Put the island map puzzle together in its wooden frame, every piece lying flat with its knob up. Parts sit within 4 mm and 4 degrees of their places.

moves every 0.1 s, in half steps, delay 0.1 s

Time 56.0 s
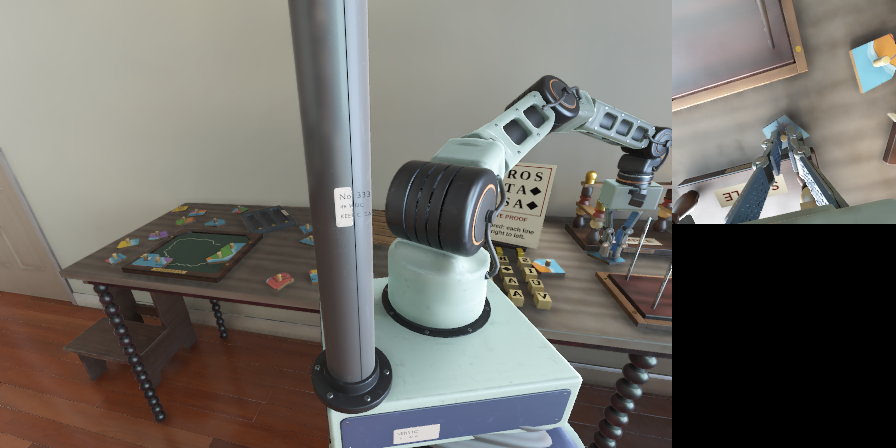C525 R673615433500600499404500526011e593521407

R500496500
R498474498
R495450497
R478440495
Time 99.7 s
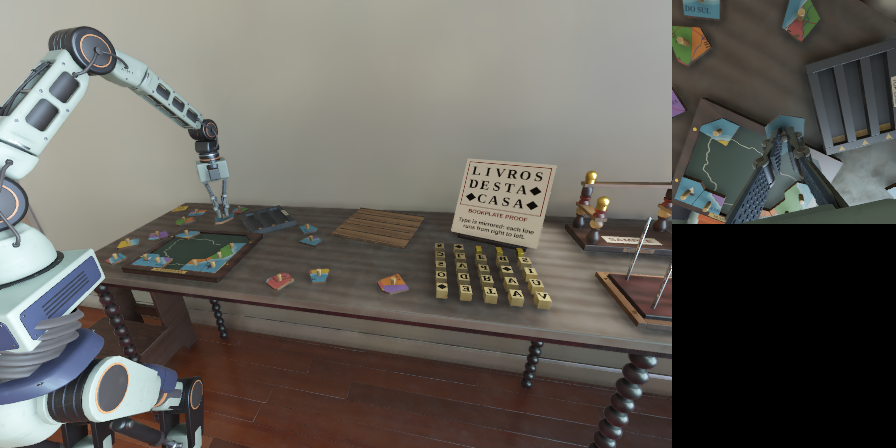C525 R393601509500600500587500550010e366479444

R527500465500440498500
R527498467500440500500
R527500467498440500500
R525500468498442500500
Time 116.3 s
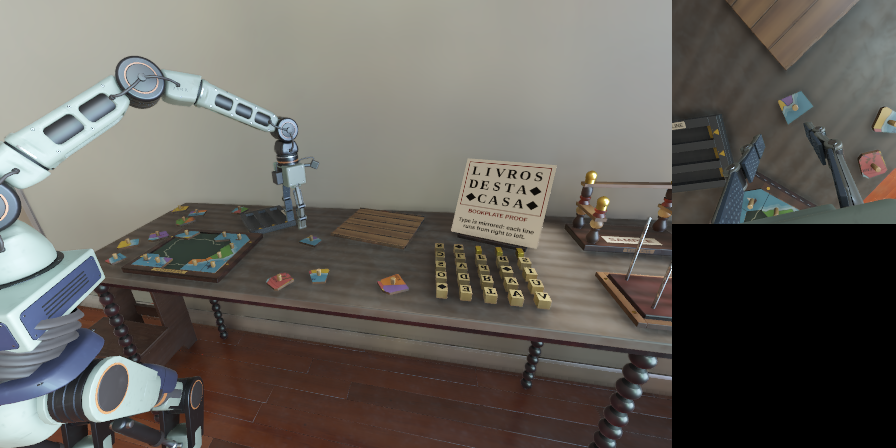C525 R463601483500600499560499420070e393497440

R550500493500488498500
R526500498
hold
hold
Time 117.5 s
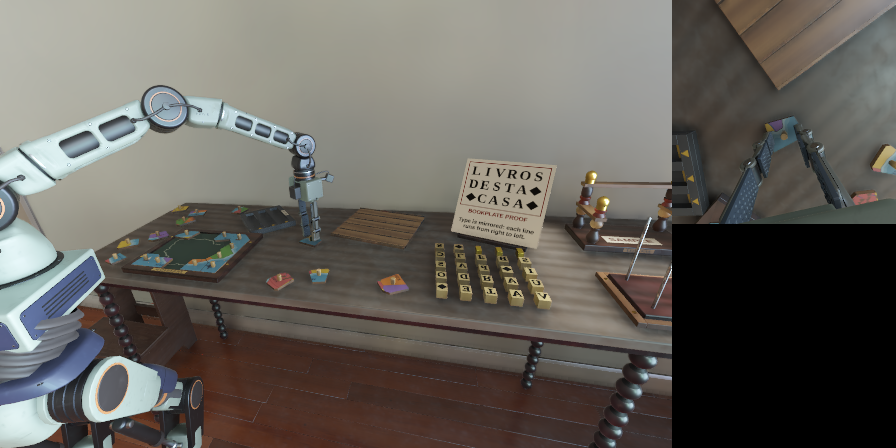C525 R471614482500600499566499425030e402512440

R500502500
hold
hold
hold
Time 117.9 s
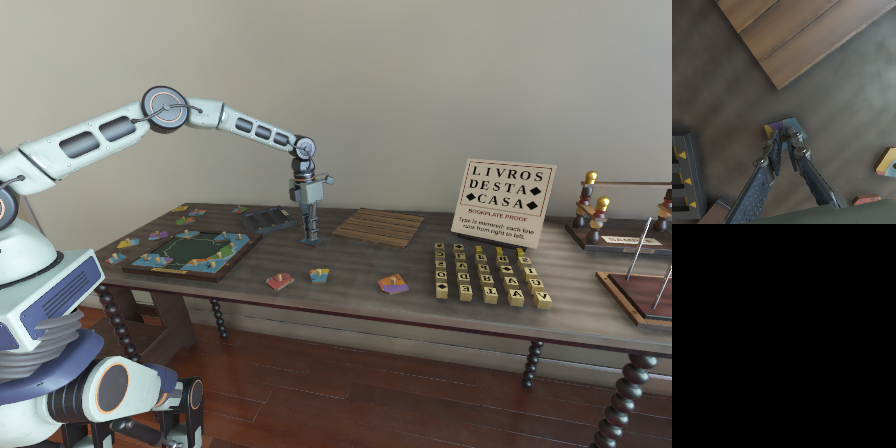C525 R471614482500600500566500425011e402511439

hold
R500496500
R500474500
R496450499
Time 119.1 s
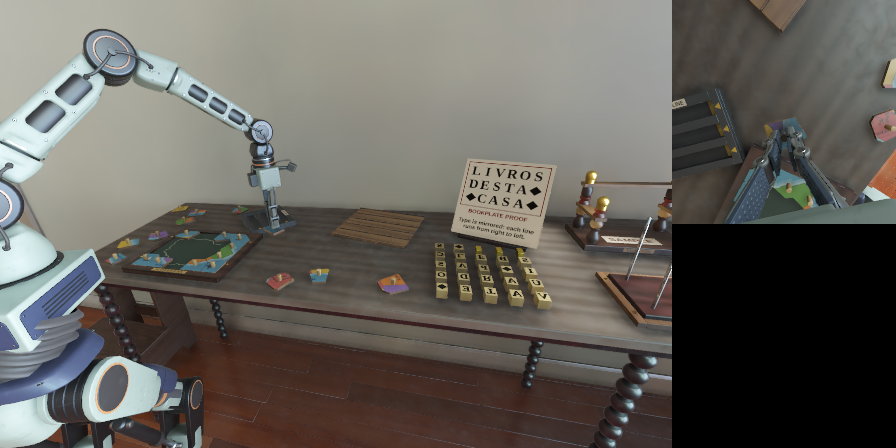C525 R439601481500600500543500410010e382484439

R377500493498544502500
R380500495498544500500
R376500496498544500500
R376500496498544502500
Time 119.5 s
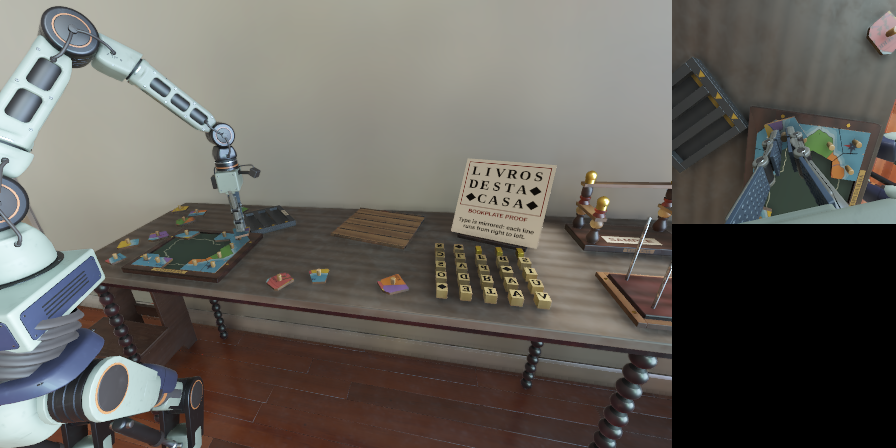C525 R413601479500600500511500401010e364474439

R380500495500544502500
R378500495500544502500
R376500496498544502500
R378500495498544500500
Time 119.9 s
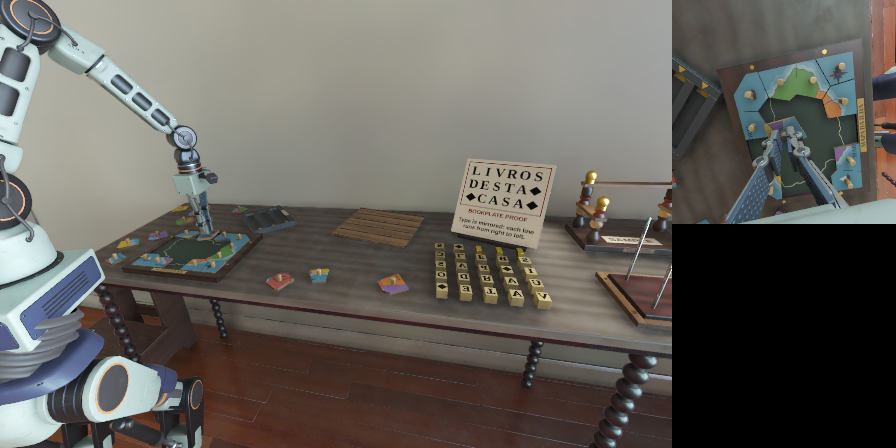C525 R386601478500600500478500402010e347467436

R378500495498538500500
R382500494500530502500
R396504495500520502500
R415512495498510502500
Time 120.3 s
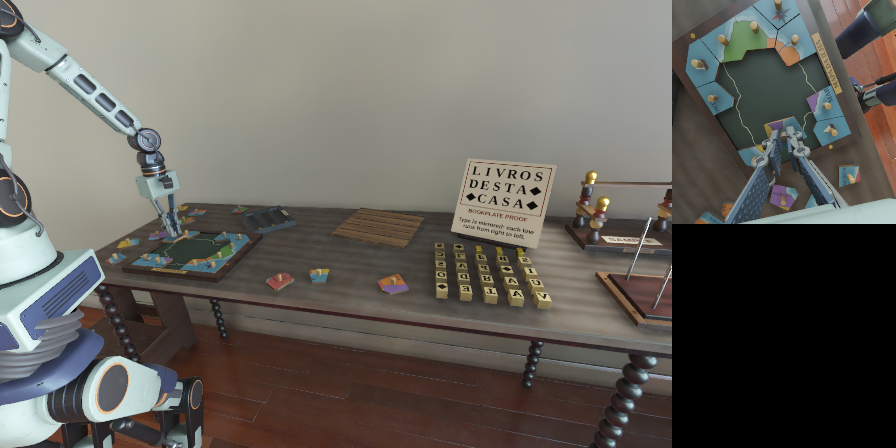C525 R358602477501600500452500412010e329463430

R447522500498504502500
R469530501
R487524499
R498514498
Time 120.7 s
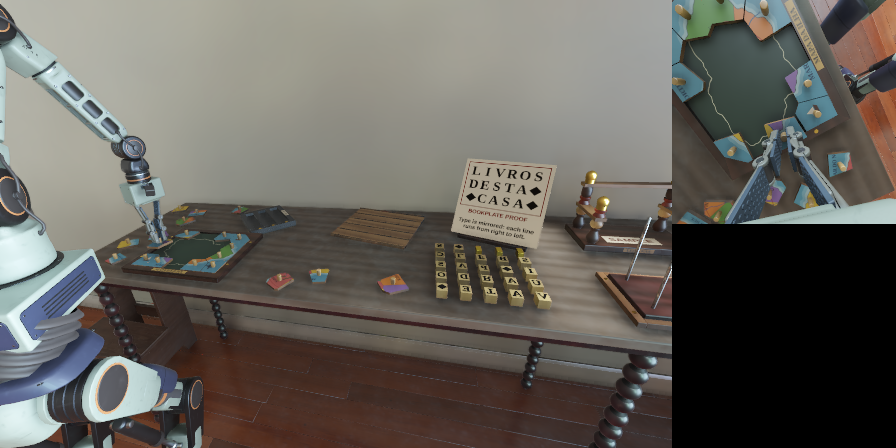C525 R350606477500600499451499413010e326465432

hold
R500502500
hold
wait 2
R500506500
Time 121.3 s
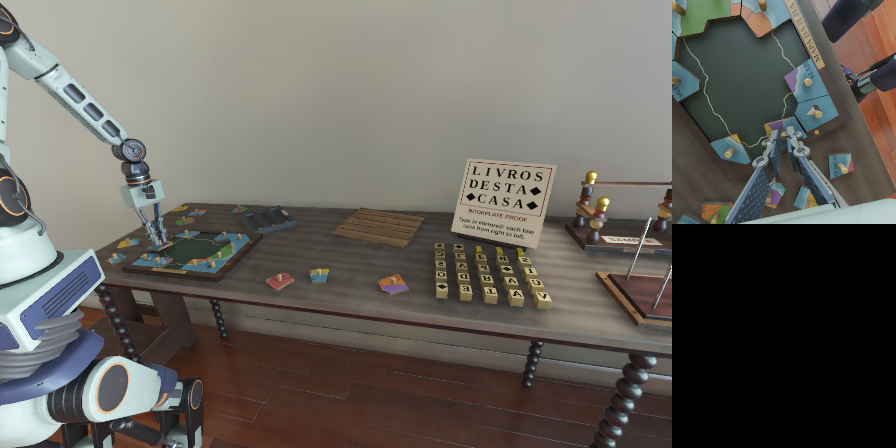C525 R350608477500600499451499413010e326465434

R502510498
R502512500
R502510500
R500510500
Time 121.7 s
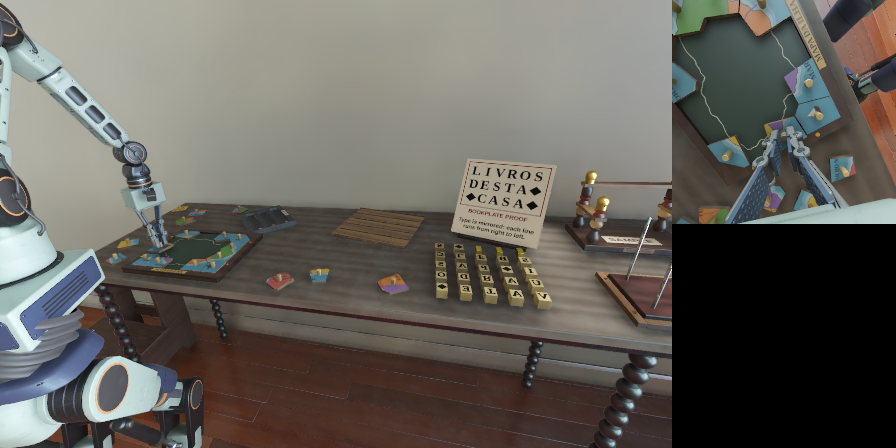C525 R350610477500600499451499413010e327466435

R498510498
R498508498
R498506500
R500506500
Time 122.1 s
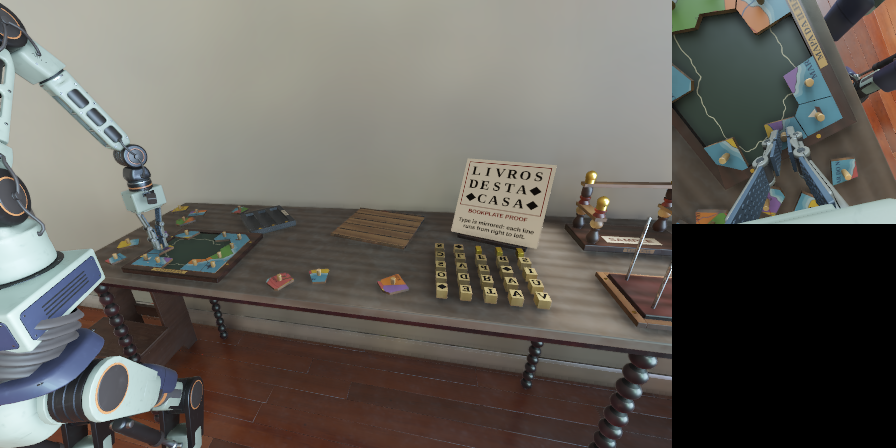C525 R350611476500600499451499413010e327467436

hold
hold
R500500500
hold
hold
hold
R500500500500500500519
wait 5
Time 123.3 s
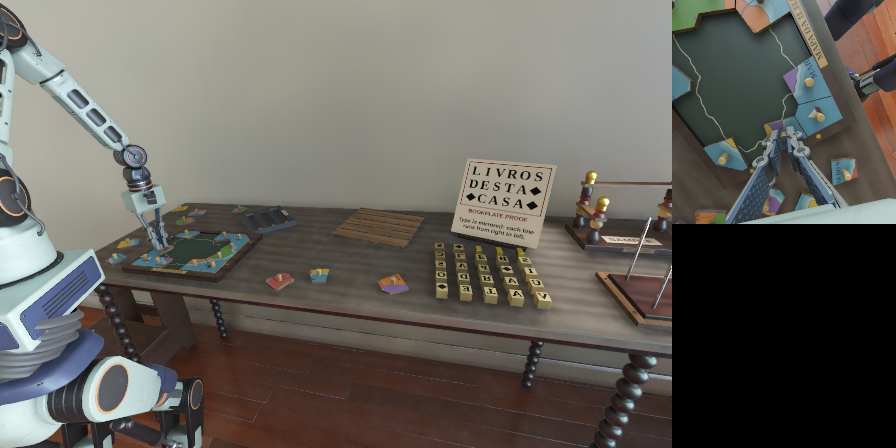C525 R350612476500600499451499413012e327467436

hold
hold
hold
hold
R500480500
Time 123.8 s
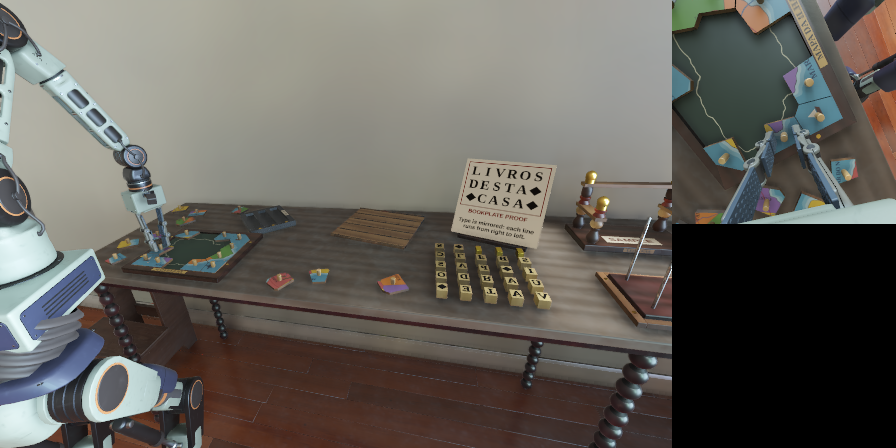C525 R350612476500600499451499413030e327467436

R497460503500500500540
R483454508500496500500
R469462515500488500500
R449476526500472500500
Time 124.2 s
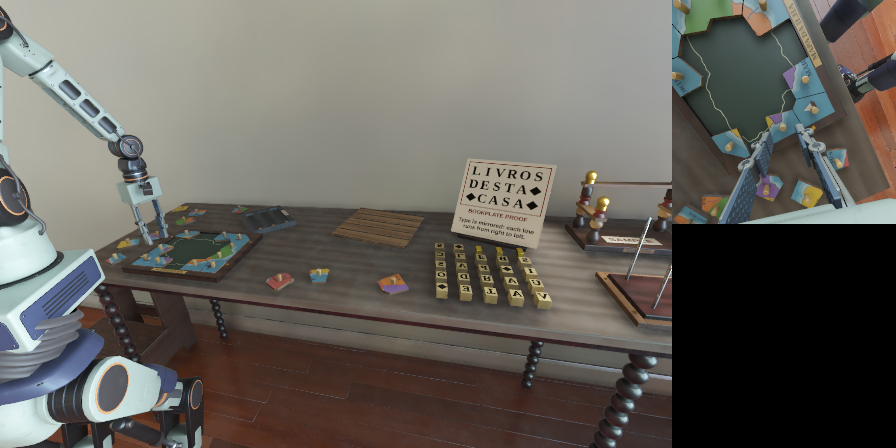C525 R347604478499600499453499412047e325464431

R434490534500454498500
R426496537500444498500
R425500538500442500500
R428500537500442502500
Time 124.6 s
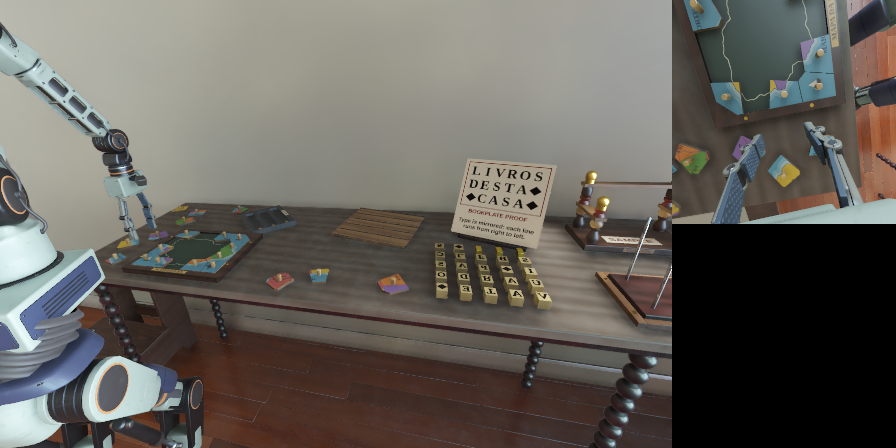C525 R333601485501600499486499401070e320464430

R426500537500440502500
R428500535502444500500
R430500534502450500500
R441500530500466500500
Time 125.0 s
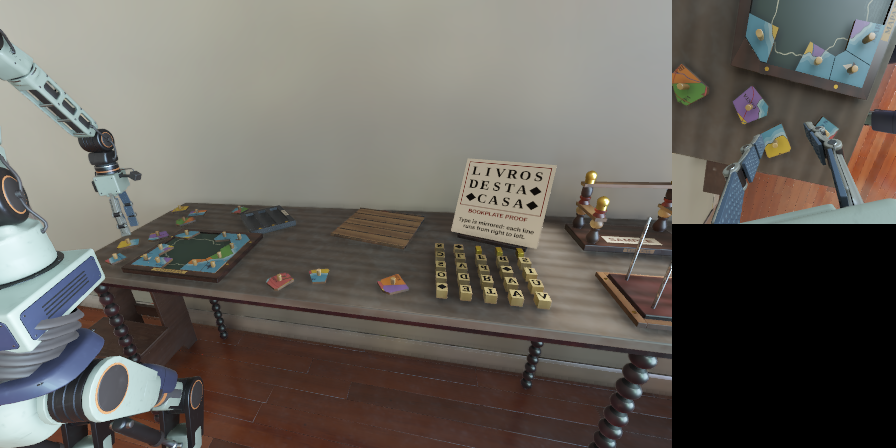C525 R317601493501600500529499404070e316467433

R456500524500482502500
R476500512
hold
R500500500
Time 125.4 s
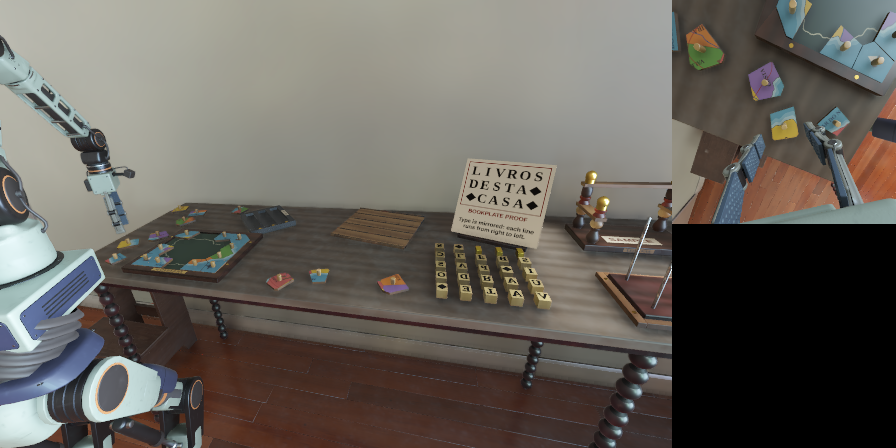C525 R309601497501600500541499409070e313470435

hold
hold
R500520500500500500460
R500540500
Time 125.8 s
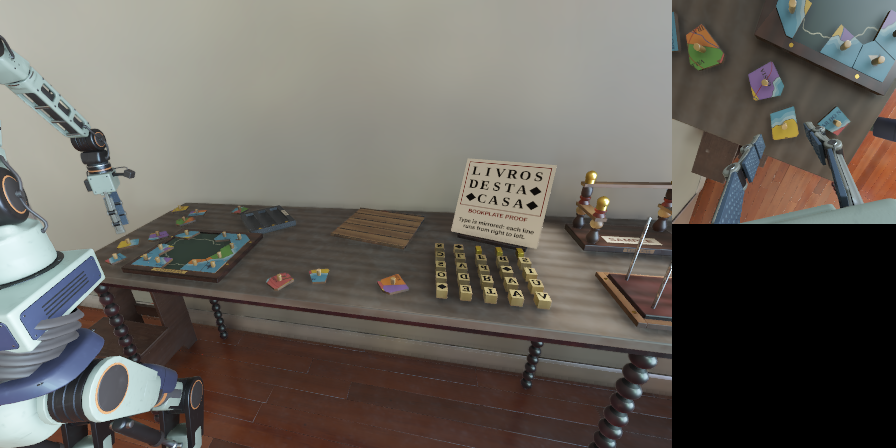C525 R309602497500600500541500409070e313470435

R500548500
R500544500
R500536500
R500526500
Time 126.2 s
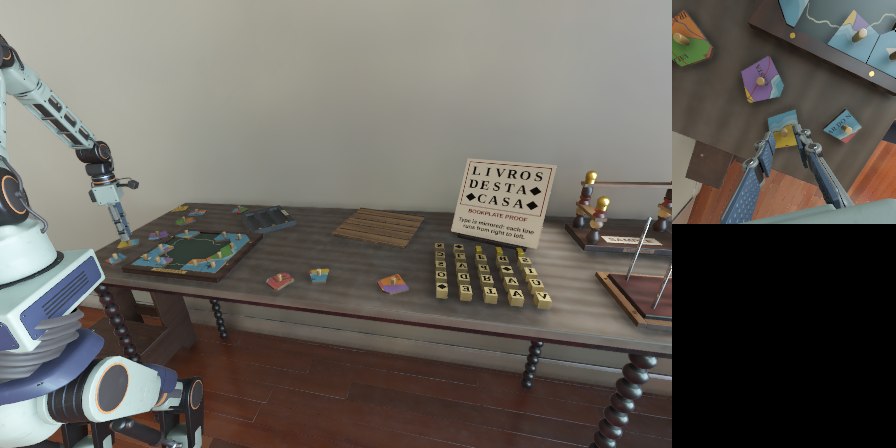C525 R309612497501600500541499409029e312474440

R500516500
R500508500500500500477
hold
hold
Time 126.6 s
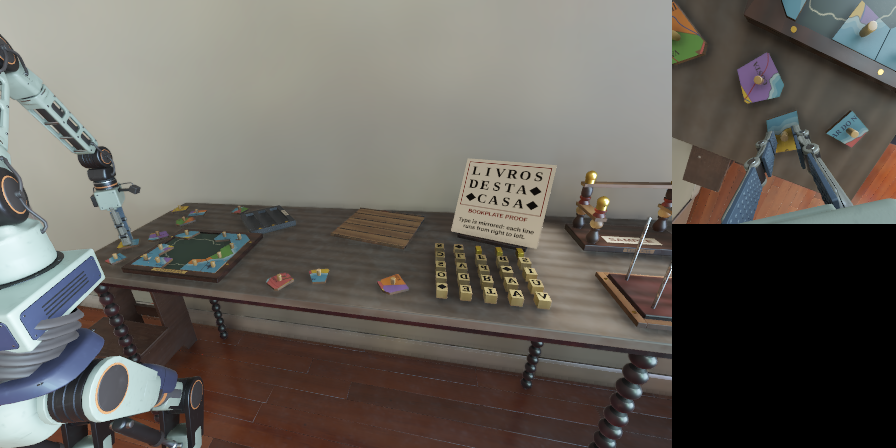C525 R309615497501600500541499409025e311476442

hold
hold
hold
R500494500
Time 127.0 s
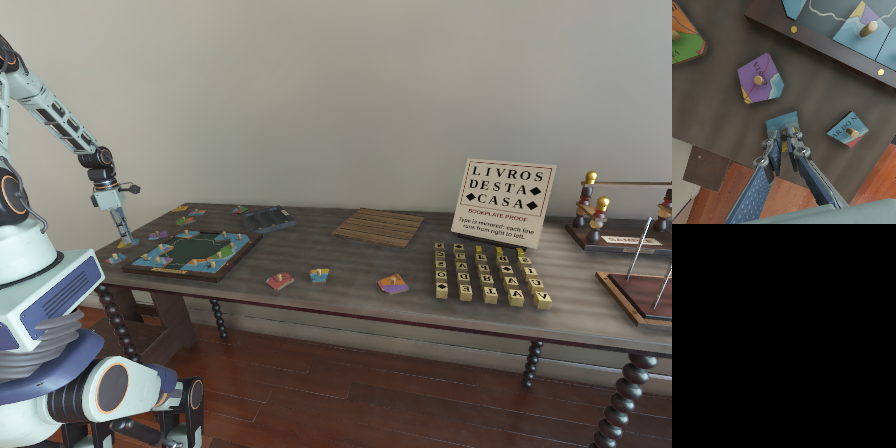C525 R309615497501600500541499409010e312476442

R502472500
R504450499500498500500
R518444496500484500500
R534452494500466500500
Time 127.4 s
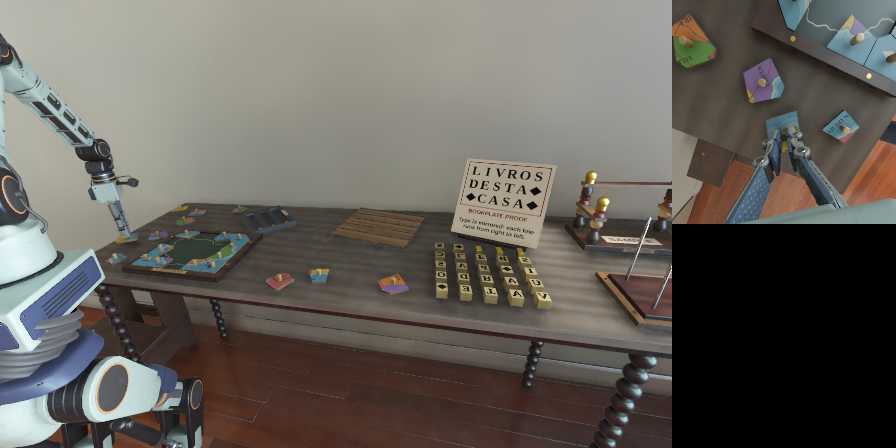C525 R310607497500600500543500410010e313473439

R540468495500452500500
R536484494500444498500
R534496494500440498500
R534498494500440500500
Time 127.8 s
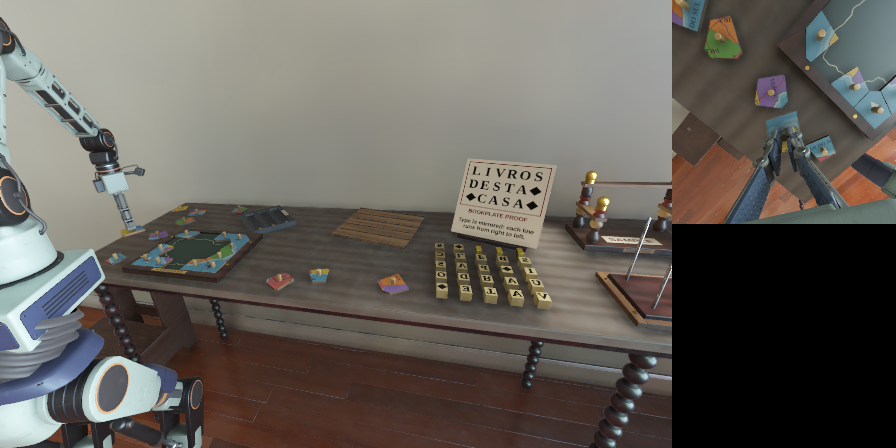C525 R318601496501600500573500432010e320468435

R534500494500440500500
R534500496500440500500
R534498496500438500500
R534498494500440500500
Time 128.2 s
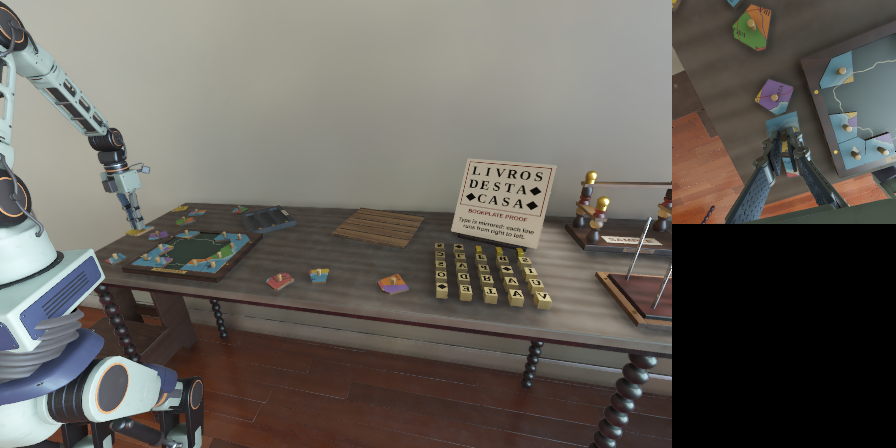C525 R326601495500600500596500471010e328467436

R534500494500438500500
R532502495500440498500
R534500494500440498500
R534500494500440500500
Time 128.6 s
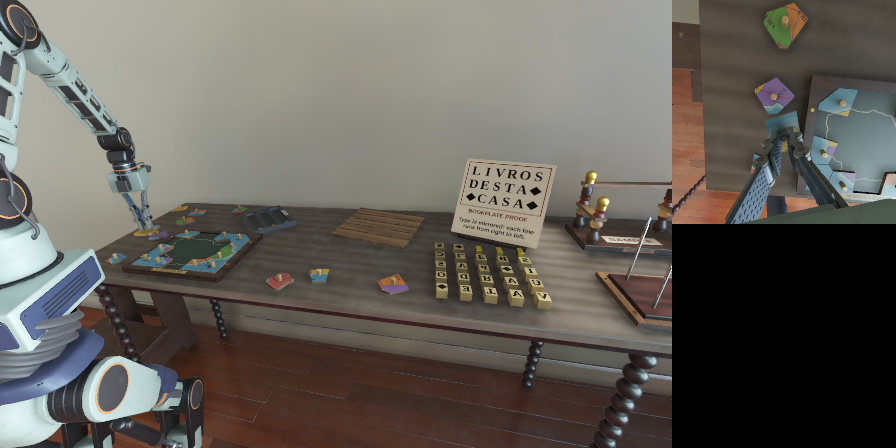C525 R334601493501600500597499522010e337466435

R534500494500440500500
R534500494500438500500
R534498494500438498500
R534500494500440498500
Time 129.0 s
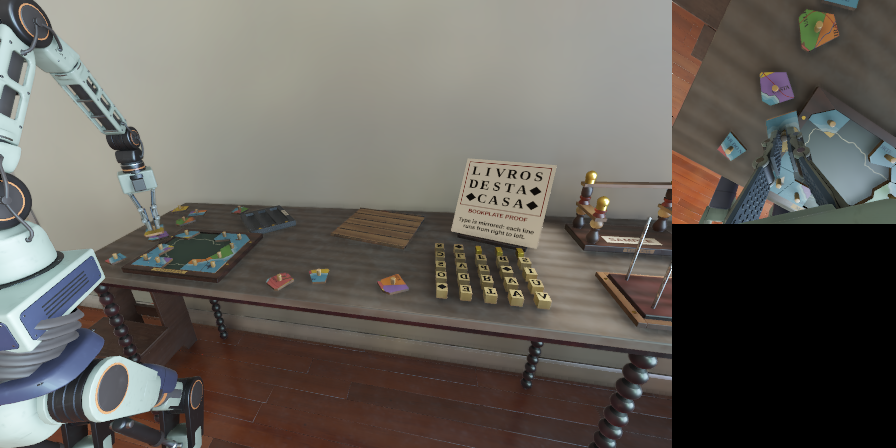C525 R340601492500600500581500559010e343465434

R534500494500440498500
R537502493500440500500
R545506492500444500500
R552512492500452500500
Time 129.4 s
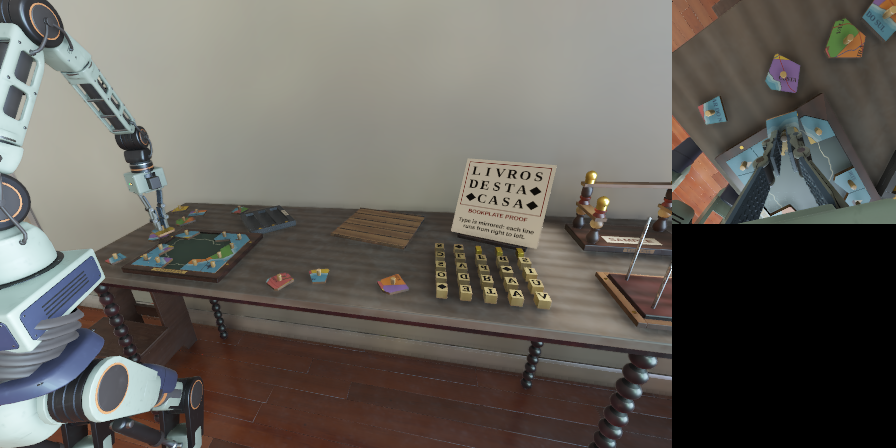C525 R349602490500600500542500591010e352466433

R540522495500472500500
R526530496500490498500
R510524500500498498500
R502514500
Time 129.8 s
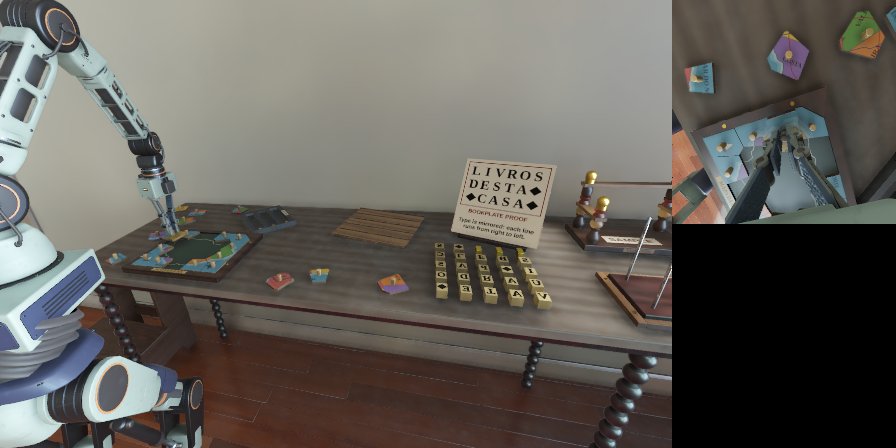C525 R356607489501600499530501595010e356468435

R500506500
R500502500
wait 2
R500502500
R500508500
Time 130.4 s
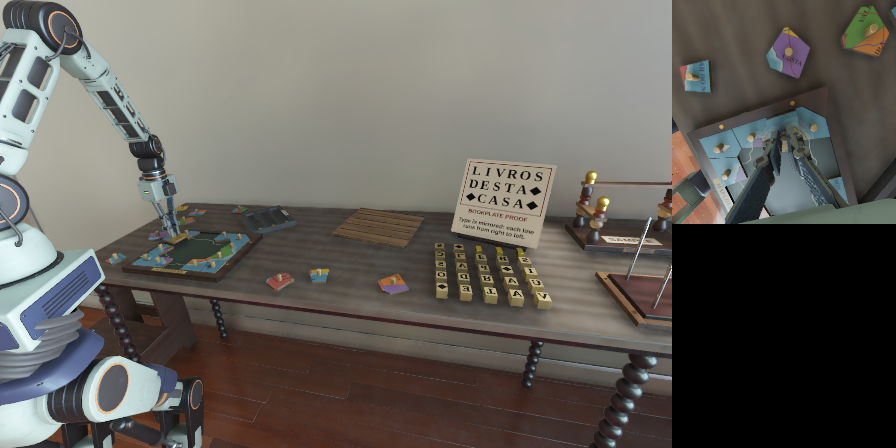C525 R356608489501600499530500595010e356469436

R500512500
R500512500
R500510500
R500510500
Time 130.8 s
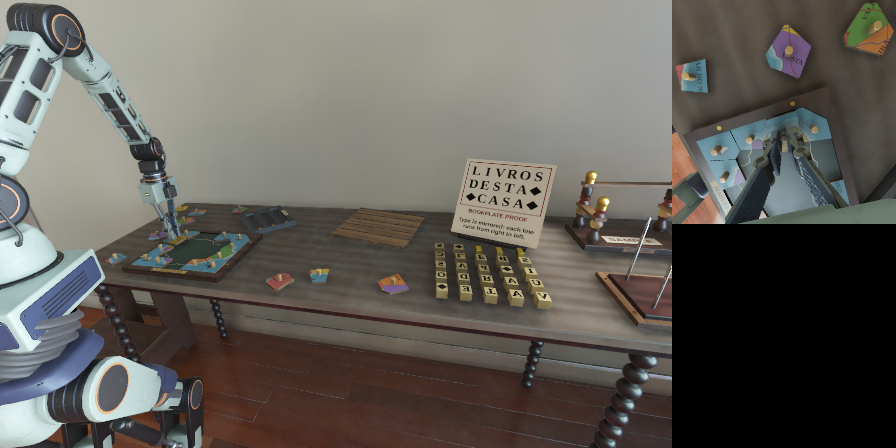C525 R356610489501600499530501595010e356470438

R500508500
R498508500
R498506500
R500504500
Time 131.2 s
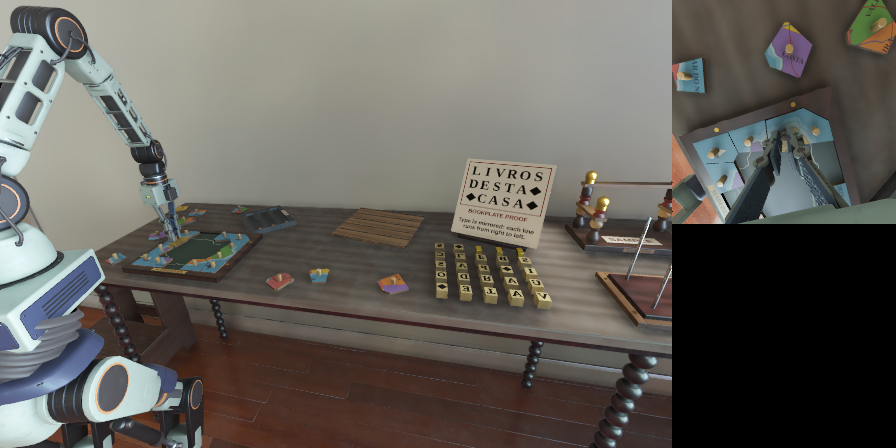C525 R355612490501600499530500595010e357471439

hold
hold
R500504500500500500519
hold
hold
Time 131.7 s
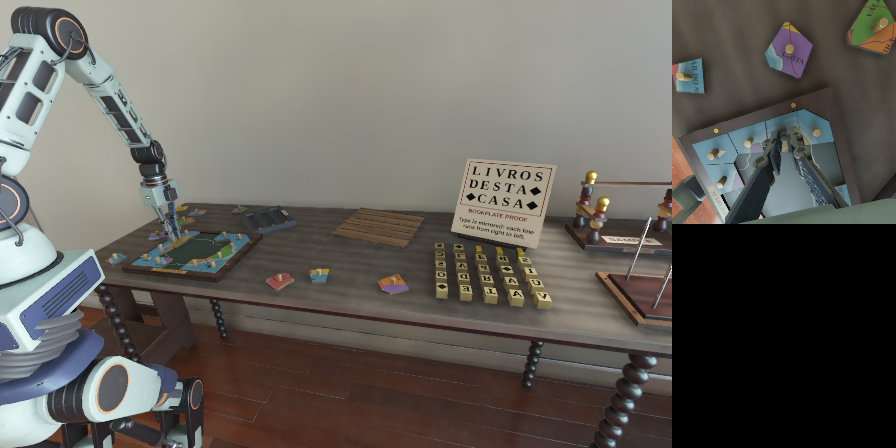C525 R355612490501600499530500595014e356471439

hold
hold
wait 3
R500476500
R498456500500502500540
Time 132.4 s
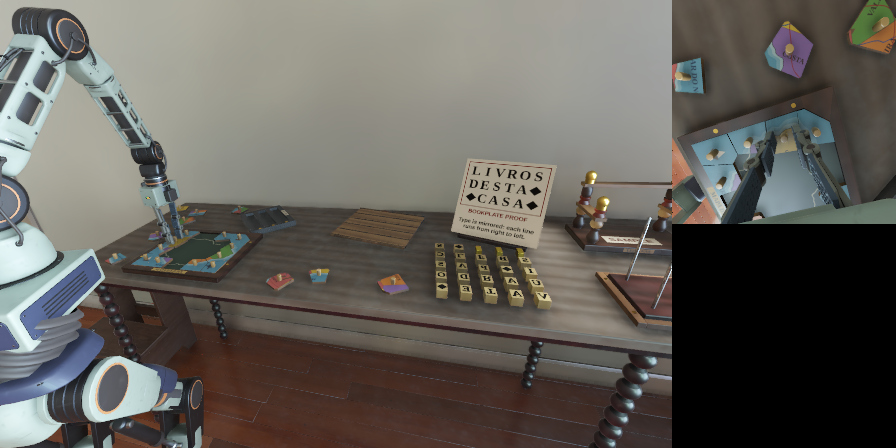C525 R355612490501600499530500595030e356471439

R488452509500506500500
R474460520500512500500
R456472533500532500500
R447488539500550500500
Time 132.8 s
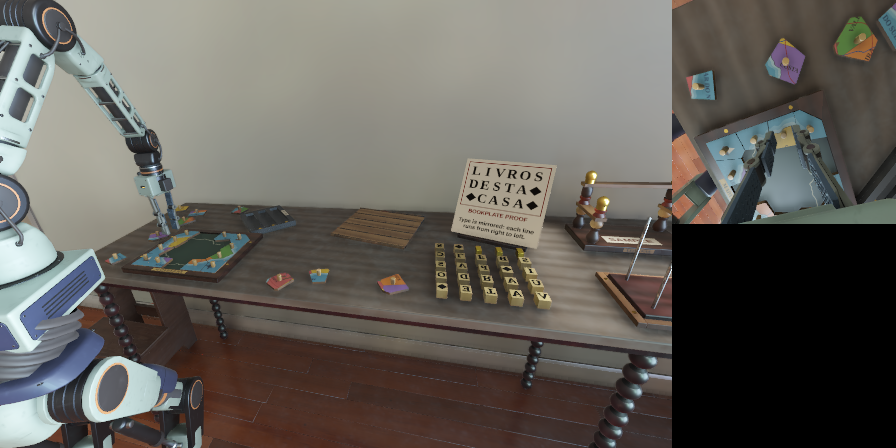C525 R353603492501600500535500594030e354467434

R442498544500556500500
R442500544500556502500
R440500544500558502500
R446500541500554500500
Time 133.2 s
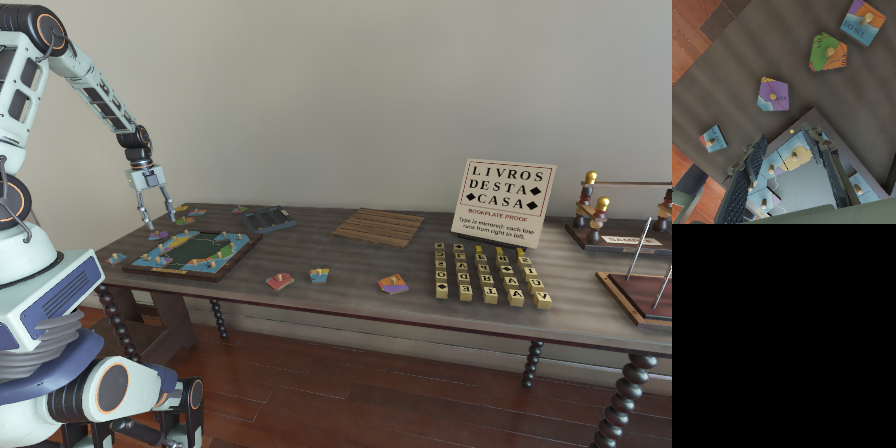C525 R341601501501600500569500572068e345469439

R451500536500538500500
R461500527500520500500
R479500517500508500500
hold
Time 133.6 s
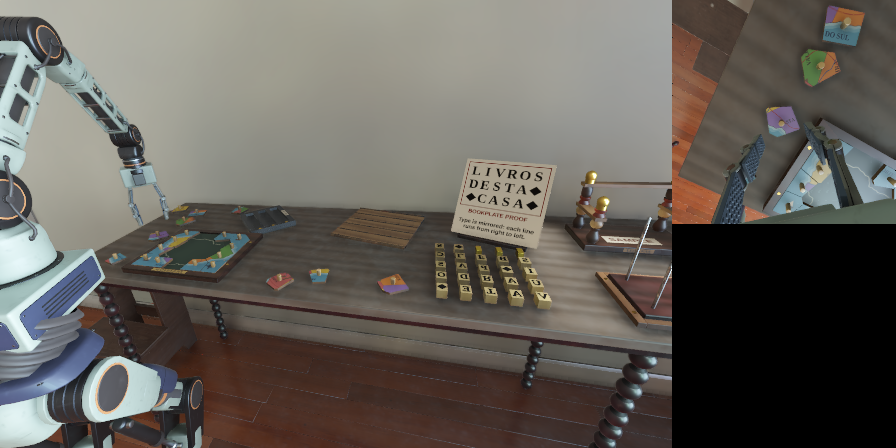C525 R330601509501600499587500549070e337473445

hold
R500500500502500502500
hold
hold
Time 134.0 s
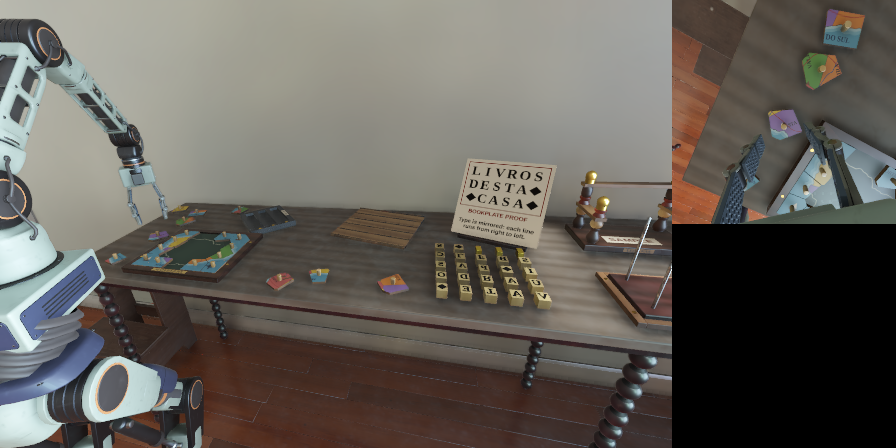C525 R329601510501600499587500549070e337473445

R500520500500500500460
R502540500
R502548500
R500544498
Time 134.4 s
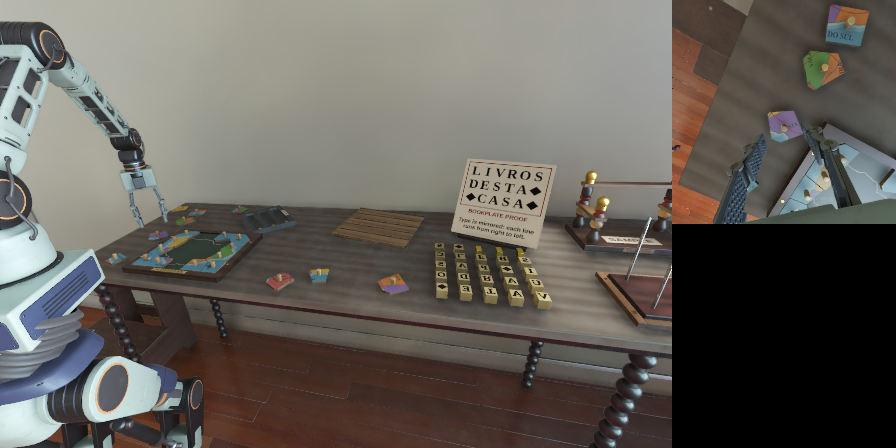C525 R329606510501600500587500549057e337475447

R498536500500500500500
R500526500
R502514500
R502508500500500500477
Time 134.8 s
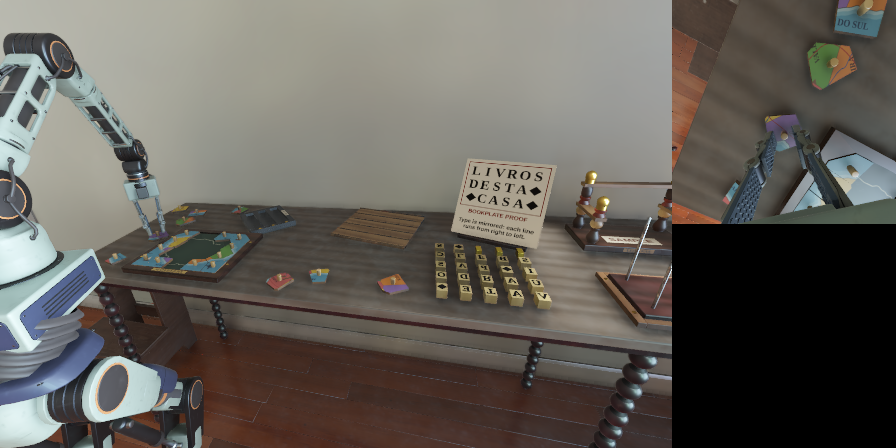C525 R329614509501600499587500549030e337479451

hold
hold
hold
hold
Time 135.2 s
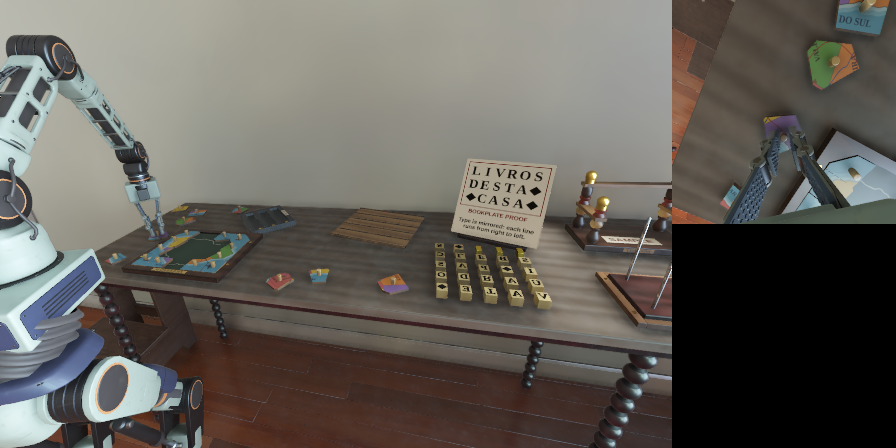C525 R330615509501600499587500549011e337480451

hold
R500494500
R500472498
R503448495
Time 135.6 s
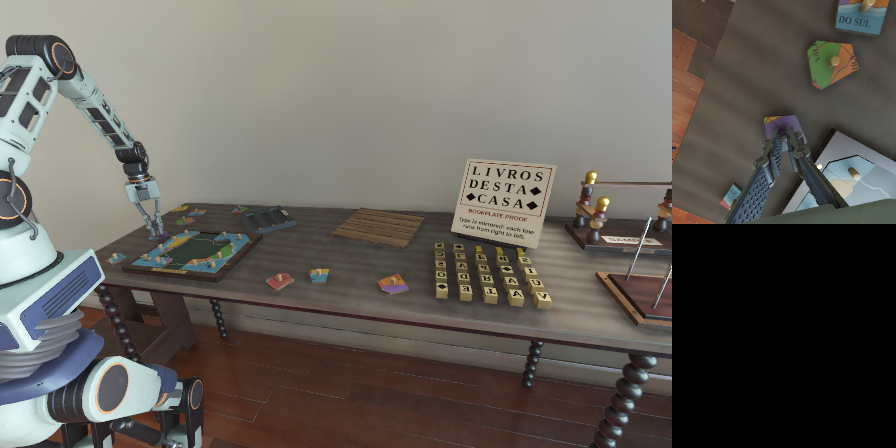C525 R330613509501600499587500549011e337478450

R514442480500508500500
R528450463500518500500
R547470444498534500500
R562486428498550500500
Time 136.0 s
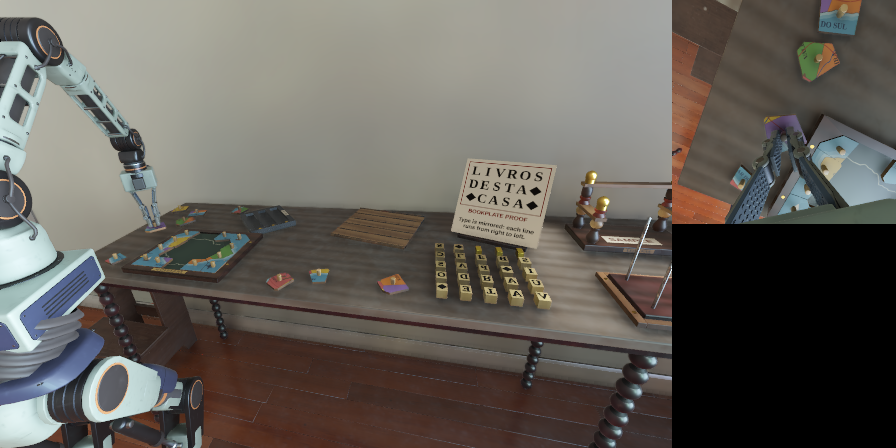C525 R334602504500600500592500540011e339470440

R566498421498558500500
R566498421498560498500
R566500421498562498500
R566502421500560500500
